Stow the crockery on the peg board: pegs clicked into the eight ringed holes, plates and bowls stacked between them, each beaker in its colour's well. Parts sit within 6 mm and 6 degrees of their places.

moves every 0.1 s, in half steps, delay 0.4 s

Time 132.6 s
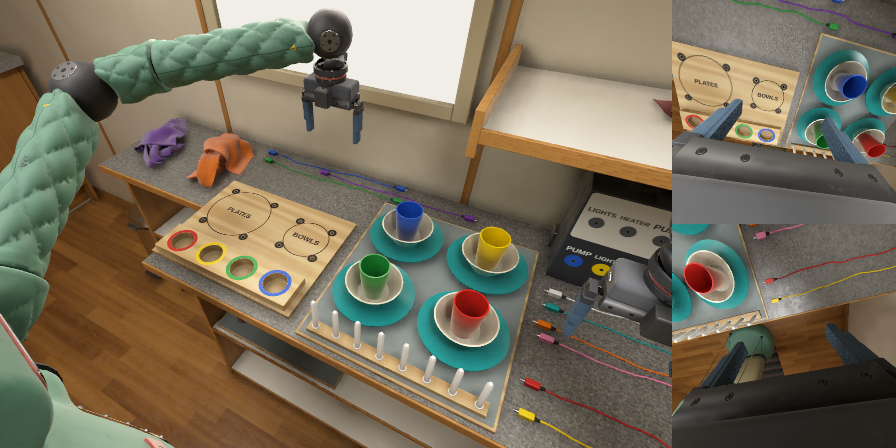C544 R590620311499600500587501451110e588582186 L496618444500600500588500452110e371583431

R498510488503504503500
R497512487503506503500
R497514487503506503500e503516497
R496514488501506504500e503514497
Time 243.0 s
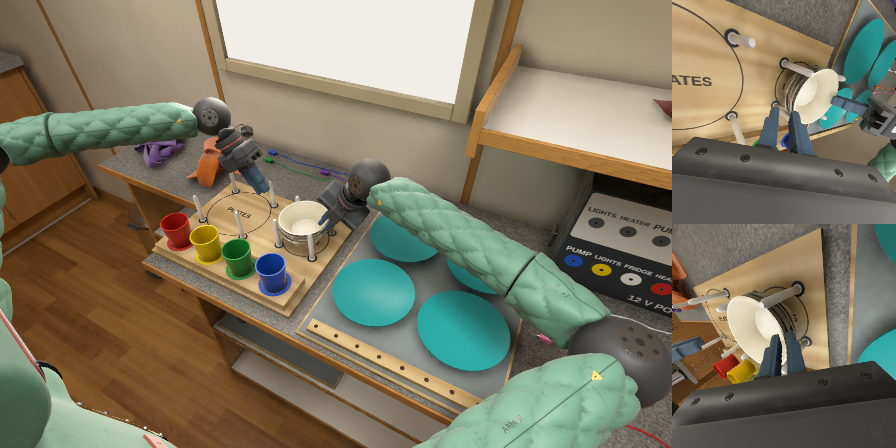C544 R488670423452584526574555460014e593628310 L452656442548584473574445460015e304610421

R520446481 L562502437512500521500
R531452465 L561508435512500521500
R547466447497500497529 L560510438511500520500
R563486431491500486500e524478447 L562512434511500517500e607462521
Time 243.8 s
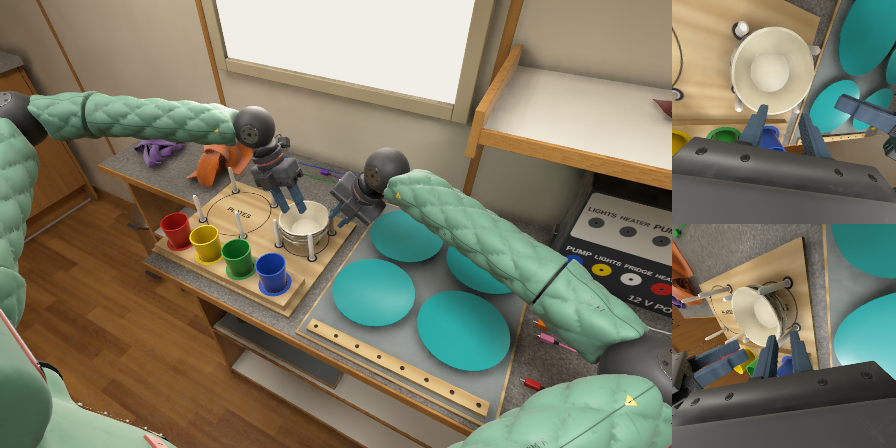C544 R502659410457587523577549458044e599621297 L477658417527595485584469455044e334594430

R580522414484498471500e514486447 L556524442513500523500
R574526419484500471500e510488456 L553534444511500517500
R566532426484500471500 L548542448506500508500
R557544433489500480500 L538552458
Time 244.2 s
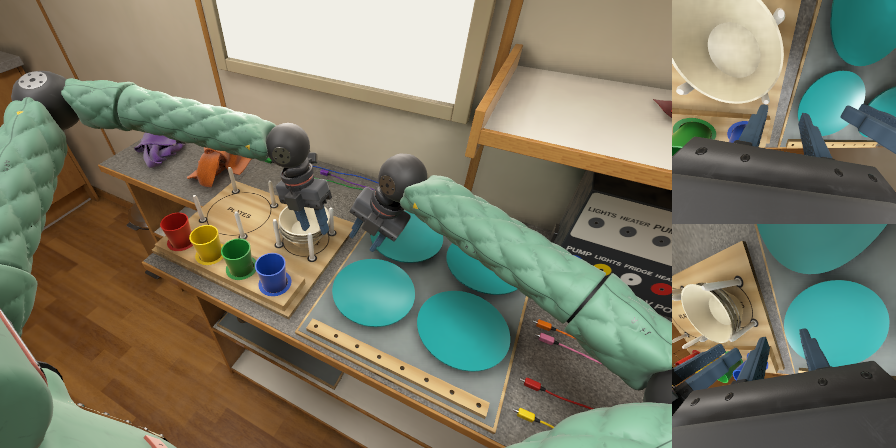C544 R518662393477596513585527454043e603615284 L490662404514599492587484453044e357585431

R547556444 L526556471500500500500
R531554462 L515548483
R515538483 L505530491
R501520494 L497514497
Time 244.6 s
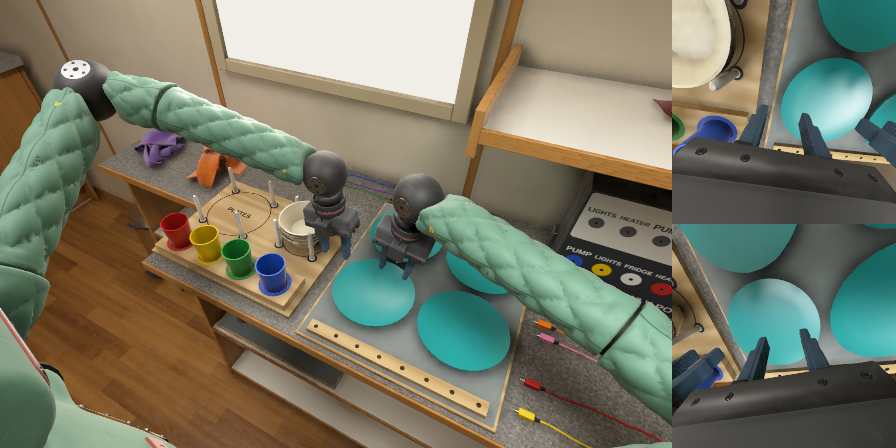C544 R532670378492600505588509453043e606614273 L500672395508600496587491452044e377583431

hold
R497496500
hold
hold
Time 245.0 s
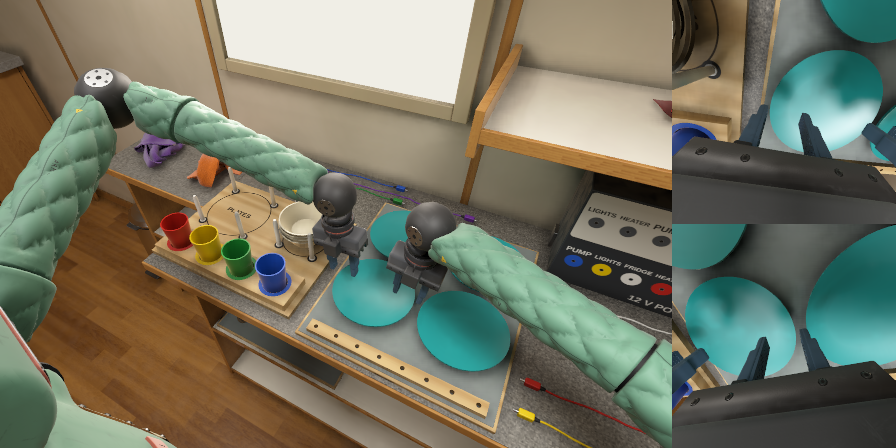C544 R536678375492600505588509453043e608618266 L501678393507600496587491452044e381587432

hold
R496496501 L496498501
R493496503 L494498502
hold
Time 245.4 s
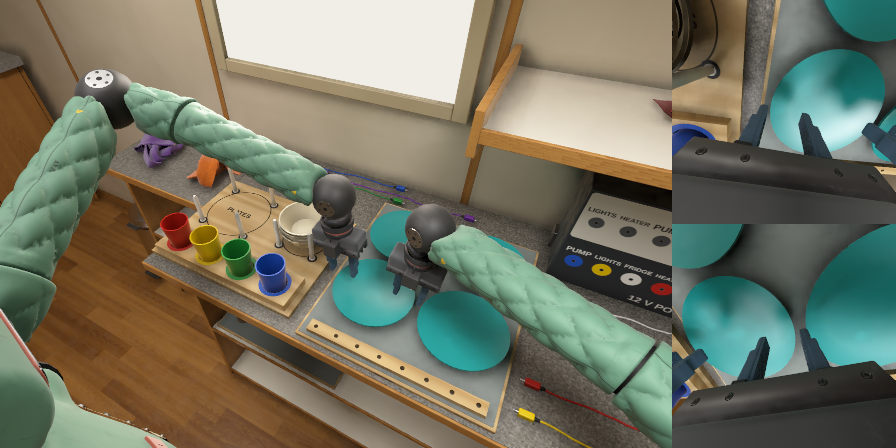C544 R536678375492600505588509453043e608618266 L501678393508600496587491452044e381587432

L496496501
hold
hold
R495512497 L500512497e514510501
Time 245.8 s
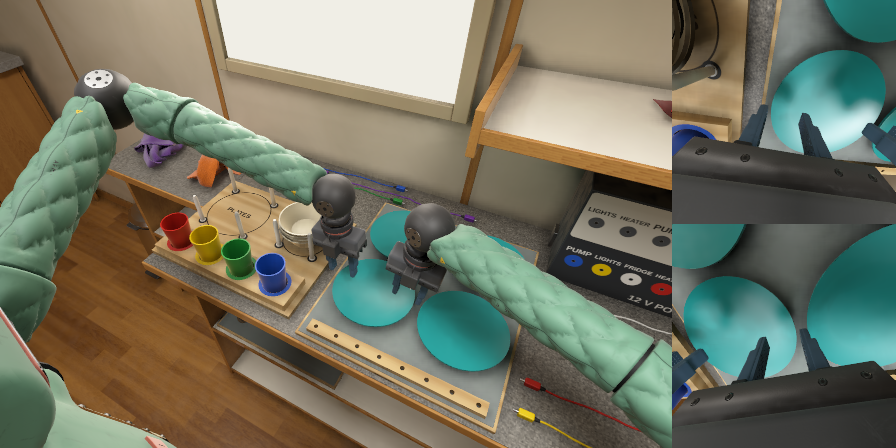C544 R535678375492600505588509453043e608618267 L501678394508600496587491452044e380588432

R495528497e499510508 L502528496
R496538498 L502538496
R496534498 L500534497
R493520501 L500520497
R491506502 L503506495
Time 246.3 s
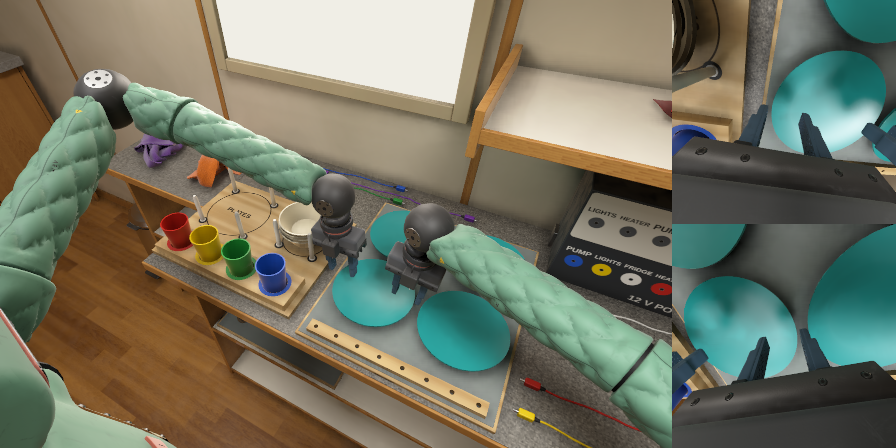C544 R535681375492600505588509453043e608619267 L501681393507600496587491452044e382588432

R490496503 L505496493
R490494503 L503494495
R491480502 L503480497
R490460503500500500500 L502460499
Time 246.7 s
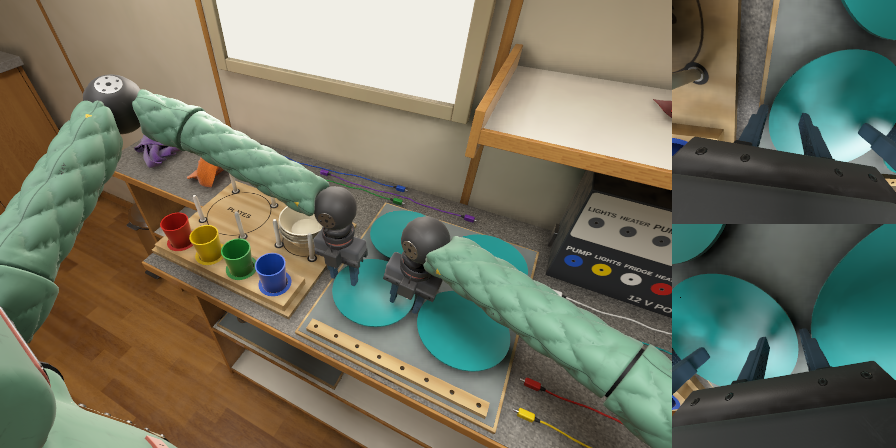C544 R534686375492600505588509453043e608621268 L502686393507600496587491452044e384591432

R480428511 L491430505e482474494
R468408521e489464540 L477408513
R448406537e482458564 L458404531
R429420550e476464584 L440418546
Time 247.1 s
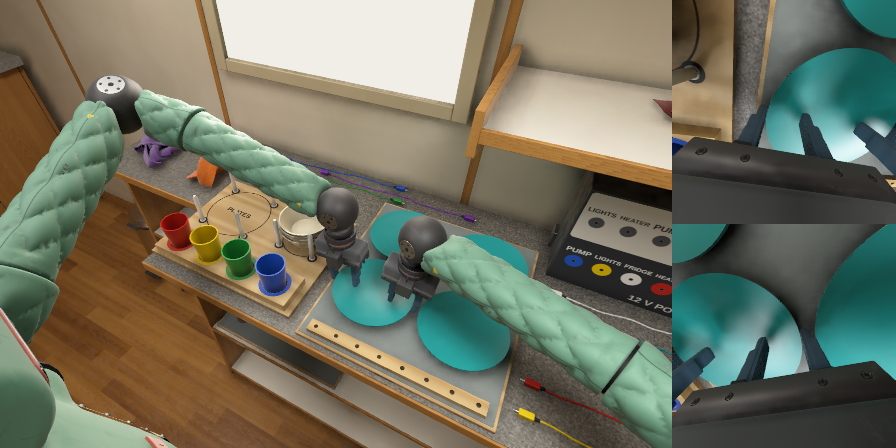C544 R533683375493600504588508453045e608620269 L502683393507600496587492452046e384589432

R415440564e466472605 L424440559
R409458569e460480612 L420460563
R406472571e456486613 L416474565
R405480570e450490613 L415478567
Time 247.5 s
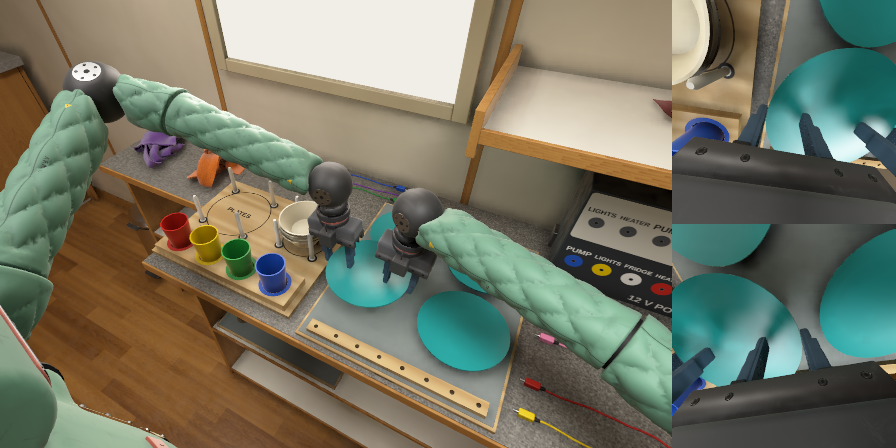C544 R527668380493600504588508453045e604611280 L495668398507600496588492452046e370581430

R403484571e446492611 L412482566
R402484572e440494610 L412484566
R402484572e435492607 L412484566
R402484572 L413484568
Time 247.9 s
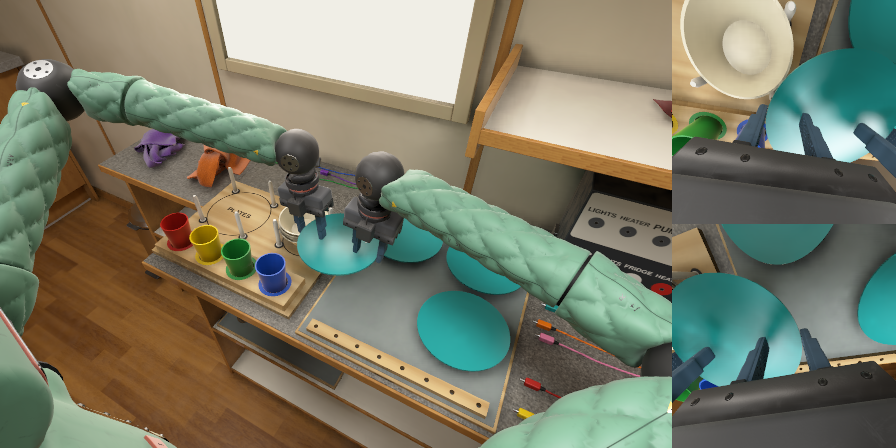C544 R510660394493600504588507452045e596606301 L478661412507600496587492452046e349583429

R402484572 L413484568
R406486571 L415484567e428524481
R404486573 L415484567
R405486570 L415486564
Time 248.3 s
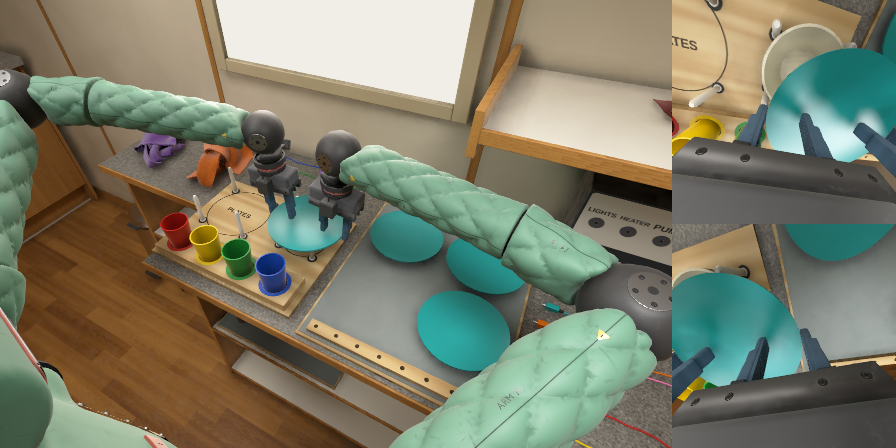C544 R491658409494600504588507452045e583603322 L460658426507600496587492452046e328587426

R403490571e412502585 L414490565e437530479
R403492571e408502583 L413492568e443526477
R406496571e405508580 L415496567e450526479
R406504571e403516577 L415502567e454530481
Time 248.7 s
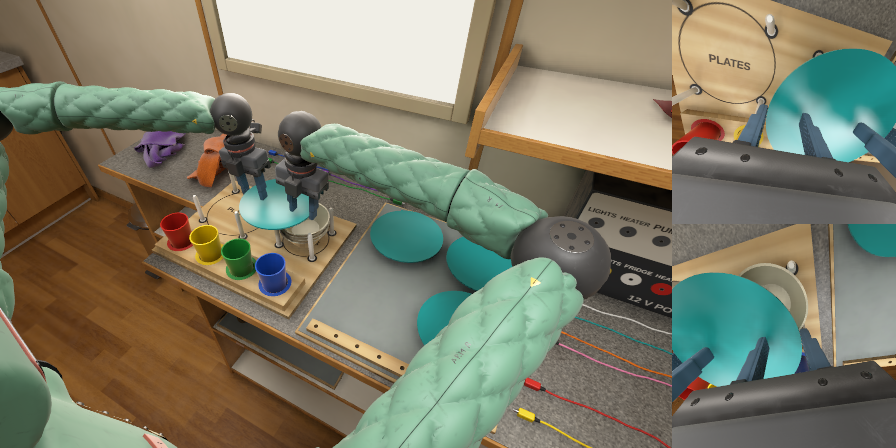C544 R473656424494600503588507452045e568601339 L441656441507600496587492452046e311592421

R412516566 L423516560e462532485
R422528556 L432526553e470532488
R446534539 L457532533e483526495
R470534520 L480532514
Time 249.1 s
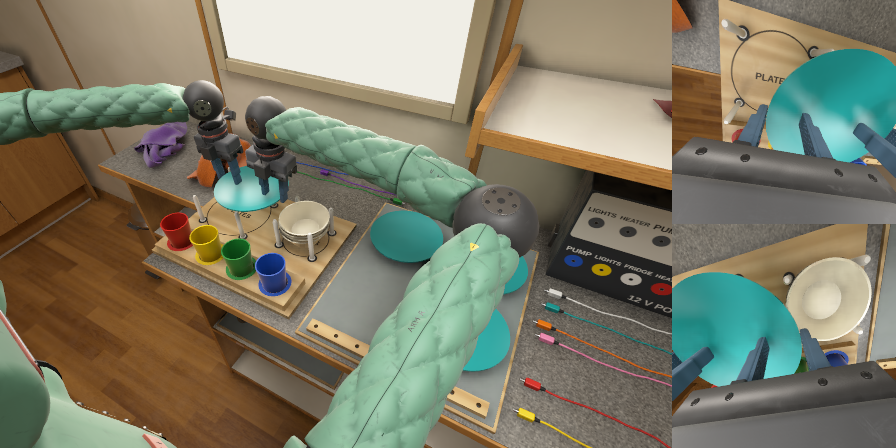C544 R454656439494600503588507452045e550600354 L422656456507600496587492452046e298597415

R488522504 L499522498
R494510499 L503510495
R494502499 L505502493
hold
